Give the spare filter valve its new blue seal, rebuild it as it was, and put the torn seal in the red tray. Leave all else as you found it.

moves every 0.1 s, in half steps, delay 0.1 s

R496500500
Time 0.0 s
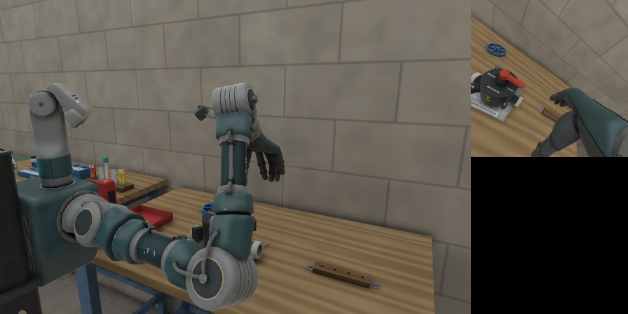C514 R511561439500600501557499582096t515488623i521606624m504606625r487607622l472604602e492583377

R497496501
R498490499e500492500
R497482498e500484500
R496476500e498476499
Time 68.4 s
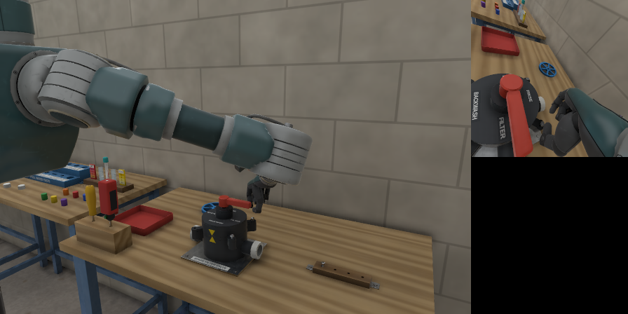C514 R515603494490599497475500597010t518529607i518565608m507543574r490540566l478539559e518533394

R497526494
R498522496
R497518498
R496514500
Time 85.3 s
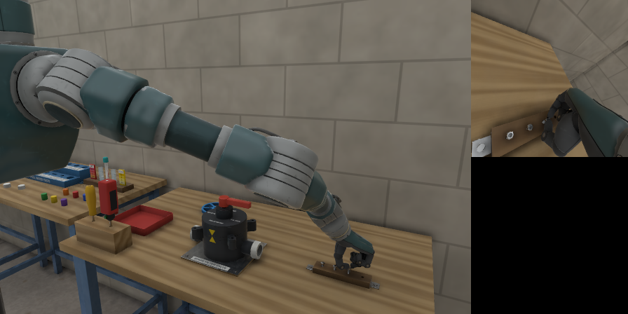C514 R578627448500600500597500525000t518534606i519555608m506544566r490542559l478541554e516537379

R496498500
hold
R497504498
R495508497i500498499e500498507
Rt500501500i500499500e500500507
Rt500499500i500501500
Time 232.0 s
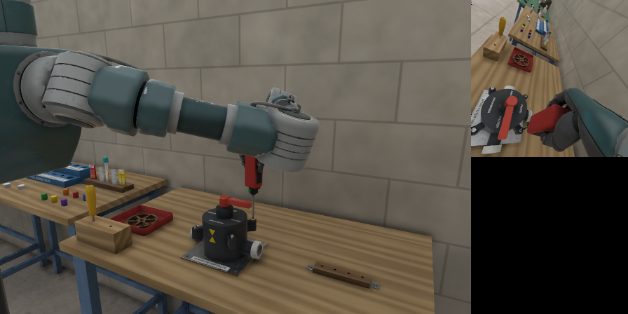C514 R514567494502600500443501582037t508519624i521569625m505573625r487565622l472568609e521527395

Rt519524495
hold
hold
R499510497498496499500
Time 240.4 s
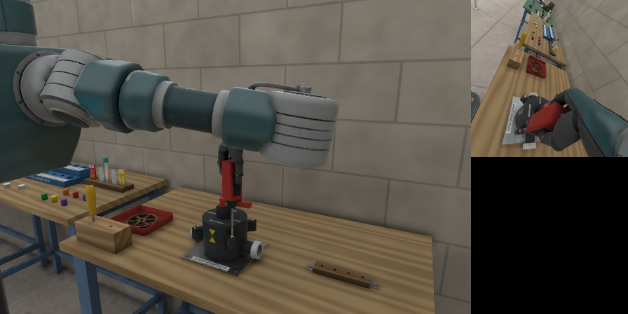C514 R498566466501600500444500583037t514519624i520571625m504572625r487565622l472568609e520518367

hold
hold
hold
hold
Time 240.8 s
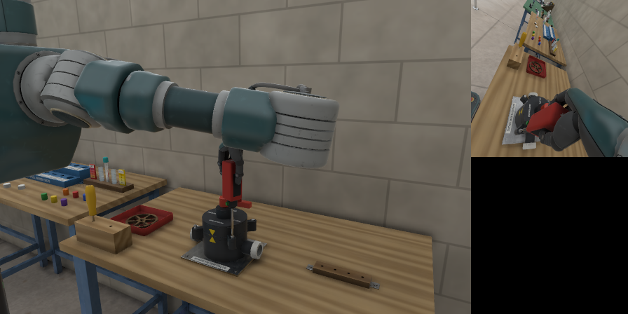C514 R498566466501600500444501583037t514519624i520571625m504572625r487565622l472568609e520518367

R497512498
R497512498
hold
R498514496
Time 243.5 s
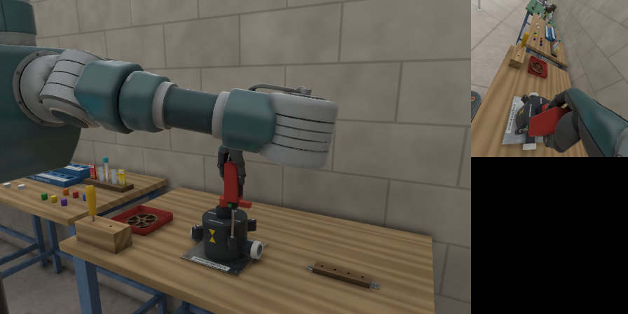C514 R498567466501600501442500582037t503518623i520566625m505573625r487565622l472568609e520518367

R497506498497488501500
R495500497497472501500
R495498497499466502500i499493499
R495498497500466500500
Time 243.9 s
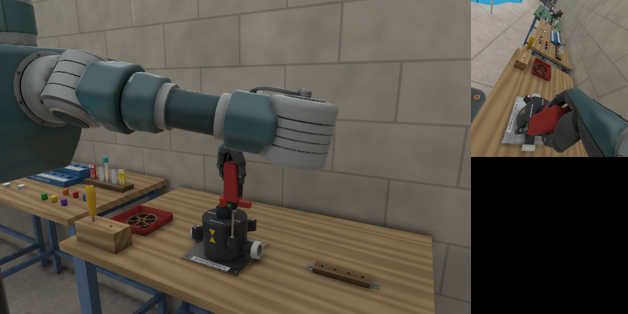C514 R498567466501600500433501574038t508518624i520569625m504573625r487565622l472568609e521519369

R493496496500464500500
R493496496500464500500i499490497m499491497
R495494497500464500500
R497492498500466500500t508522495i500488497m500493498
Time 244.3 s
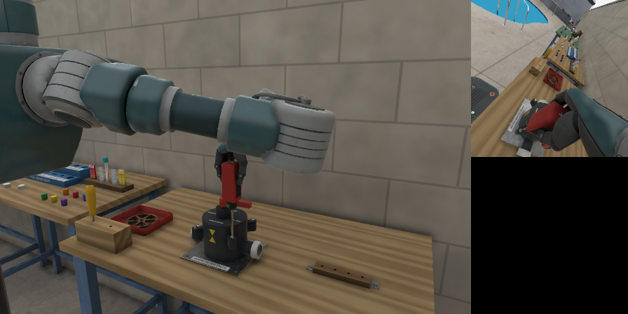C514 R498567465501600500415501553037t519520624i519571626m503572625r487565622l472568609e521522375

R497490498500478500500t504521495
Rt500520495
hold
Rt496519495i501486496
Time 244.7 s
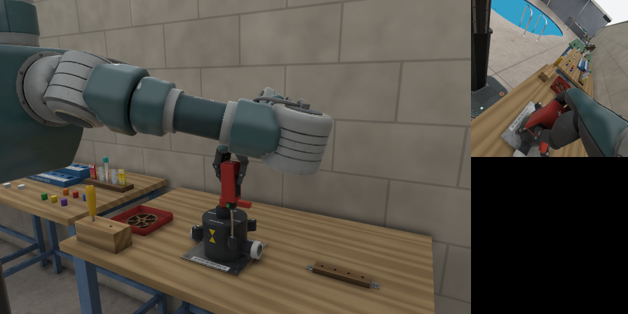C514 R498566465501600500407501537035t525521624i519572626m503571625r487565622l472568609e521523379

hold
Rt495519495i501486497m501494498
R497500501
R497500501t496520495
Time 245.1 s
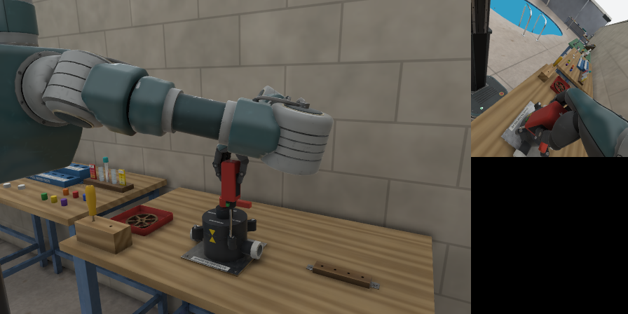C514 R498566465501600500407501538036t522520624i520572625m503571625r487565622l472568609e521523379

R497500501
hold
Rt497520495m501492498
hold
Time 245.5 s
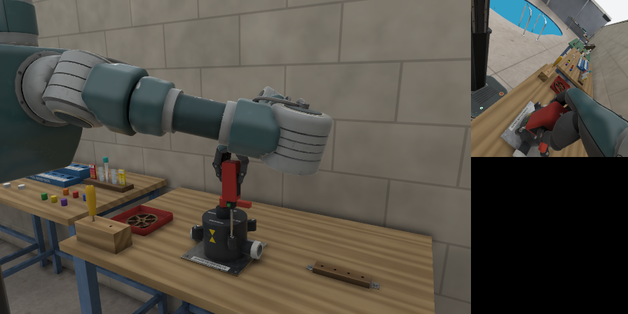C514 R498566465501600500407501538037t519521624i520572625m503572625r487565622l472568609e521523379

R497488498
R497466498501502498500
R489446503501508498500
R476434509500518500500
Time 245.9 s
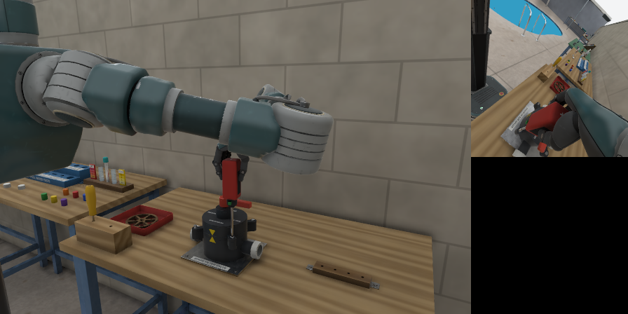C514 R498563465501600500408501538037t516520624i520572625m504573626r487565622l472568609e522523379

R460444521500526500500
R444470532500532500500e503492515
R434492538500534500500e501500522
R431498538500534500500t499520495i500487497m500491497e501506522
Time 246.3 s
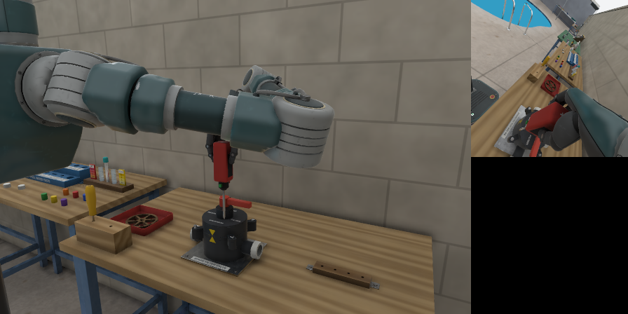C514 R491553470501600500416501554037t516520624i520572625m504573626r487565622l472568609e522520381

R431498538502534501500e500506528
R432498537502534501500
R441504530502532501500
R455518522500526500500
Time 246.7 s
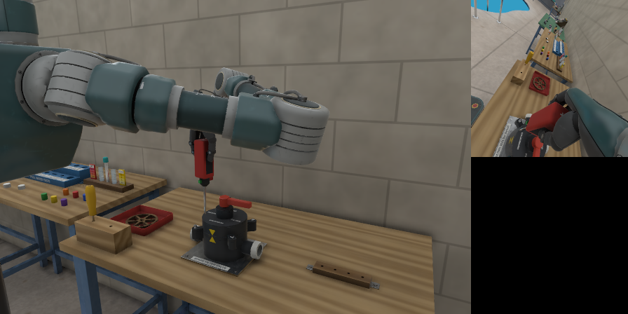C514 R477553478501600500432500573037t515520624i520571625m504573626r487565622l472568609e522522388

R471530513500518500500
R486536504500510500500
R496526500
hold
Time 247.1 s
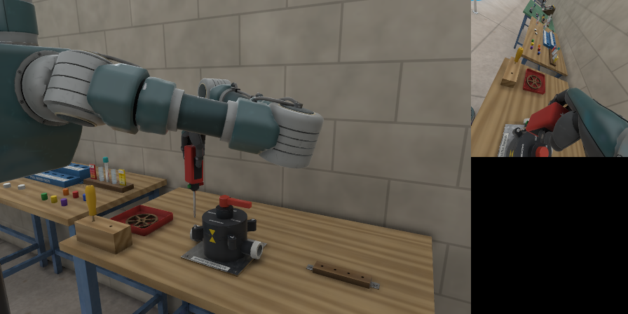C514 R470559482501600500443500582037t515520624i520571625m504573626r487565622l472568609e521525391

R496500500
hold
hold
hold
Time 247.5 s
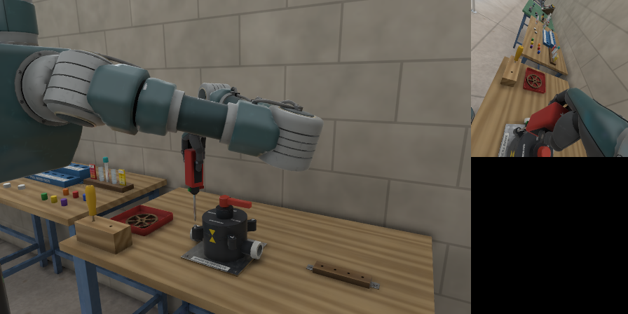C514 R470561482501600500443500582037t515520624i520571625m504573626r487565622l472568609e521525391

hold
R497494498
hold
hold
hold
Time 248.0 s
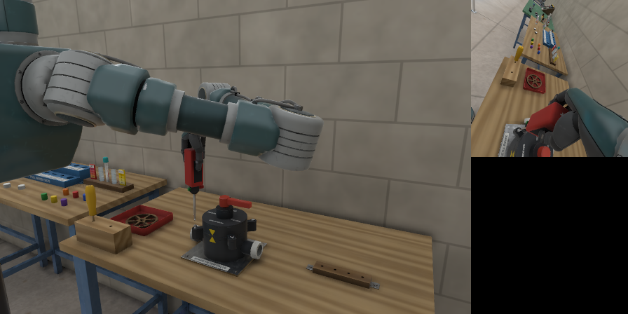C514 R470561482501600500443500582037t515520624i520571625m504573626r487565622l472568609e521525391

R496500500t499520496
R496506502
R495510504
R496512502
R496512500
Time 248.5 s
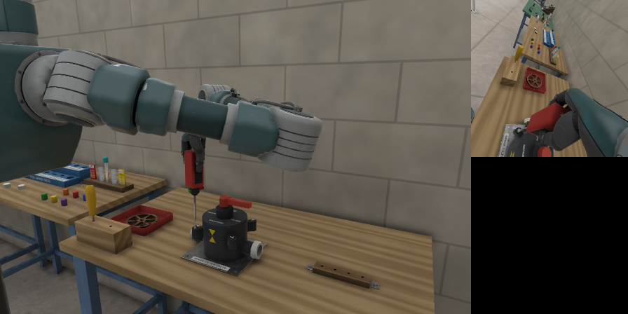C514 R470562482501600500443500582037t513519624i520571625m504573625r487565622l472568609e521526391

R497512498500502500500
R497512498
R498512499
R497512501
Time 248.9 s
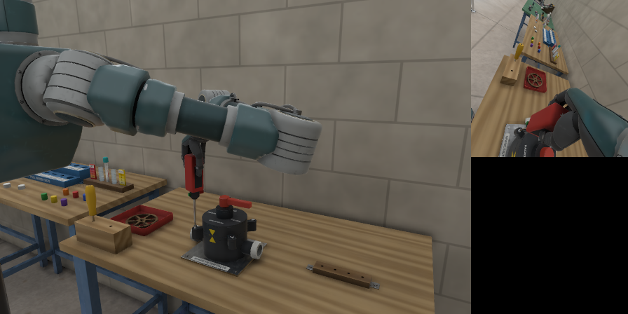C514 R470565482501600501444500583037t513519624i520571625m504573625r487565622l472568609e521527391

R497514501
R497512498t503521495i500489497
hold
hold
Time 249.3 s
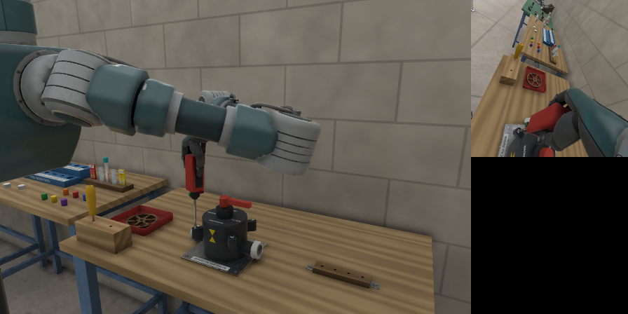C514 R470566483501600501444500583037t512519624i520570625m504573625r487565622l472568609e521528391

hold
hold
hold
hold
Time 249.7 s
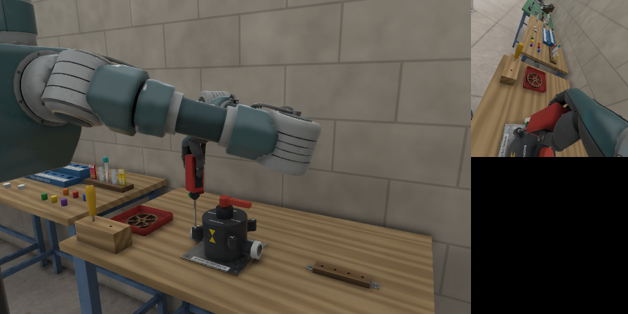C514 R470566483501600501444500583037t513519624i520570625m504573625r487565622l472568609e521528391

hold
R497512498
hold
R498514496t504521496i500489498
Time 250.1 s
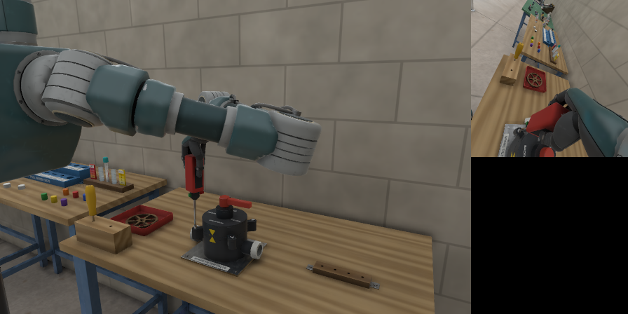C514 R470566483501600501444500583037t513519624i520570625m504573625r487565622l472568609e521528391

hold
hold
R497514498
hold
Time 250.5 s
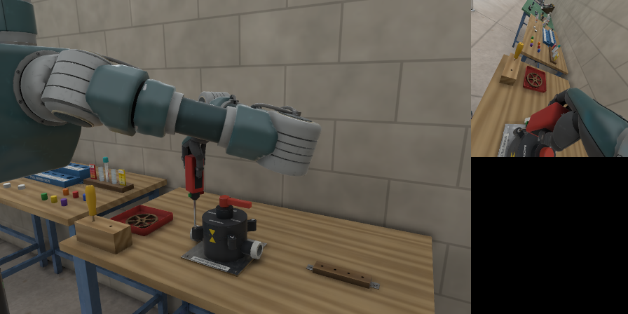C514 R470566483501600501444500583037t514519624i520571625m504572625r487565622l472568609e521528391

R495514497
R496514495
hold
hold
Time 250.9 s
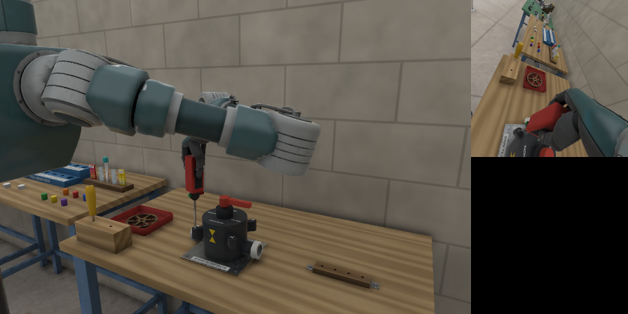C514 R470566483501600501444500583037t514519624i520571625m504572625r487565622l472568609e521528391

hold
R498514496
hold
R496514495
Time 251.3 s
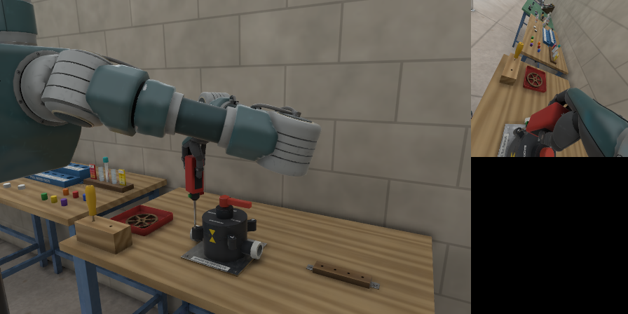C514 R470567483501600501444500583037t514519624i520571625m504572625r487565622l472568609e521528391

hold
R495514497
hold
R498514496
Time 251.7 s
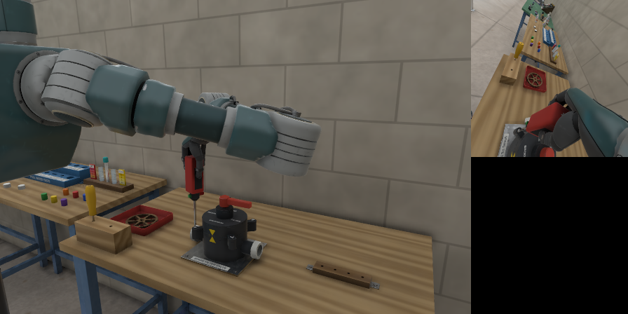C514 R470567483501600501444499583037t514519624i520571625m504572625r487565622l472568609e521528391

R498514496
hold
R496514495
R498514496
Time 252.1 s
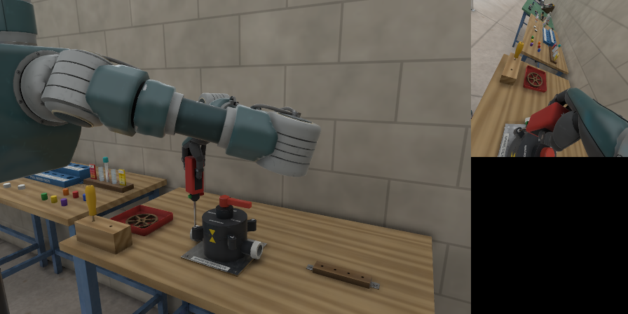C514 R470567483501600501444500583037t513519624i520570625m504573625r487565622l472568609e521528391

Rt510522496i500491498
R497514498t515523495i499493498m499490497
Rt519525496i499495499
Rt522526495i499496499
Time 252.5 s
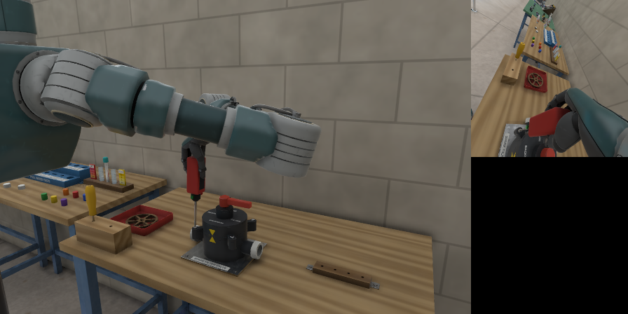C514 R470567482501600501443499582037t503517623i521566624m505573624r487565622l472568609e521528391

hold
hold
R498506499498488499500
R497498498498472499500
R496496500499466502500
